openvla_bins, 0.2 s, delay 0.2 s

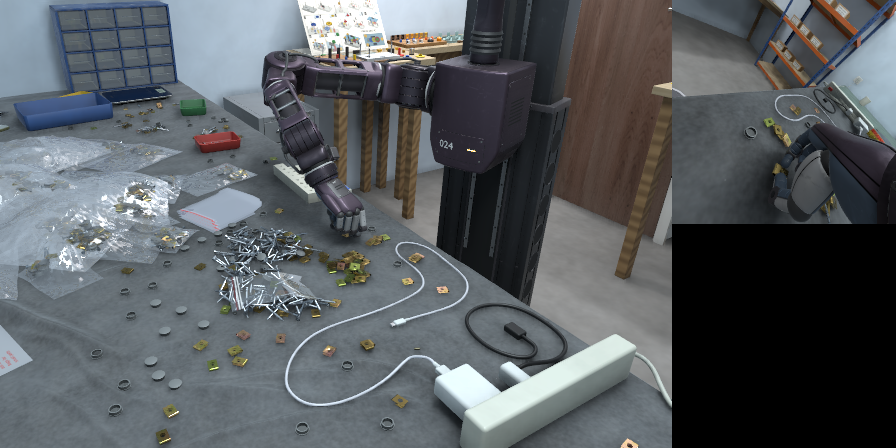R 21 24 1071, 0 89 46, 77 30 -57, 3, tips 15 27 90, 15 48 91, 6 37 54, -8 35 49, -18 34 44. Base. Camera 512, 1 -89 -45

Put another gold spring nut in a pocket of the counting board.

112 106 149 127 138 133 0 128 128 128 128 127 128 128 128 129 128 128 128 128 128 128 128 128 128
